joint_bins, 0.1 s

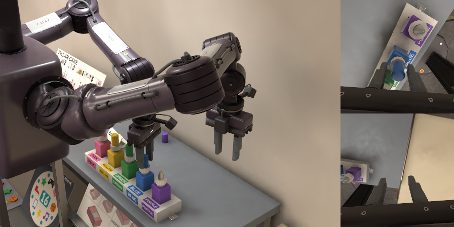R joints 133 56 -131 105 -81 21 119, 467 -323 246, 0 0 -100, 23 -97 0, 42. L joints 106 -2 -111 98 -67 12 -59, 384 -71 129, 0 1 -100, -93 -37 0, 39. Torso joints 805. Base. Camera -328 -1072 920, 56 69 -46, 78 -63 0

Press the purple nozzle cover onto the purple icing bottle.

128 128 128 128 128 128 128 98 128 128 128 128 128 128 128 90 128 128 128 128
